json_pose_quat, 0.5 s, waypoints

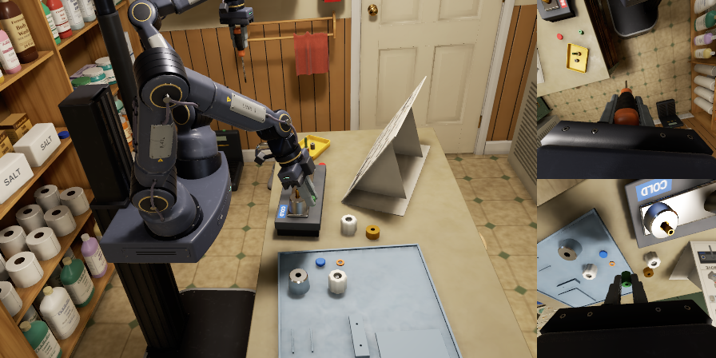R 443 -142 168, 36 -9 -93, 26 96 1, 17. L 189 490 381, 0 -1 -100, -94 34 -1, 29. Base. Camera 489 -1052 867, -14 81 -57, 99 10 -10
{"right": {"position": [0.443, -0.142, 0.168], "rotation": [0.190, 0.132, 0.973, -0.019], "gripper": 0.017}, "left": {"position": [0.189, 0.490, 0.381], "rotation": [0.001, 0.576, -0.818, 0.004], "gripper": 0.029}, "base": [0.000, 0.000, 0.000]}

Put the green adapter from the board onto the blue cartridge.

{"right": {"position": [0.399, -0.056, 0.164], "rotation": [0.208, 0.035, 0.977, -0.005], "gripper": 0.000}, "left": {"position": [0.188, 0.491, 0.381], "gripper": 0.000}}
